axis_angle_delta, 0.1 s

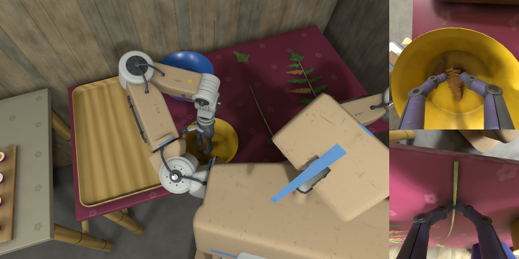R 343 14 17, 34 24 -91, -57 82 0, 0, tips 0 -8 145, 0 7 146. L 240 275 37, -24 2 -97, 74 65 -17, 23, tips 0 19 146, 0 -20 147. Base. Camera -167 151 949, 45 17 -88, 25 -97 -6

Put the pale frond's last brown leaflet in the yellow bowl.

right position: 0.0 0.0 0.0; thumb: 0.0 1.1 -0.5; index: 0.0 -1.9 -1.0
left position: 0.1 -0.1 0.1; gripper: 0.8; thumb: 0.0 -0.6 -0.2; index: 0.0 1.0 -0.3
base: 0.0 0.0 0.0
